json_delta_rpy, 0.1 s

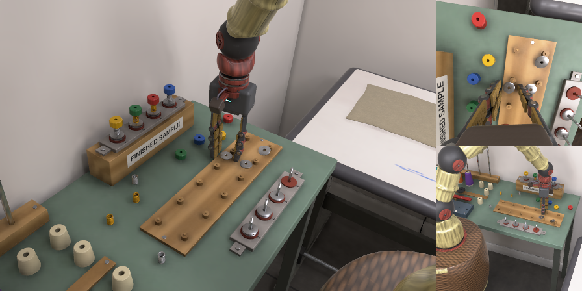R 530 -318 29, 0 0 -100, -98 -20 0, 40. Camera 147 349 623, 42 -68 -60, -82 -57 7

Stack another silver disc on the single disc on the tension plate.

{"arm": {"position": {"x": 0.6, "y": -0.5, "z": -0.3}, "rotation": {"roll": 0.1, "pitch": 0.1, "yaw": 0.0}, "grip": 0.23}}
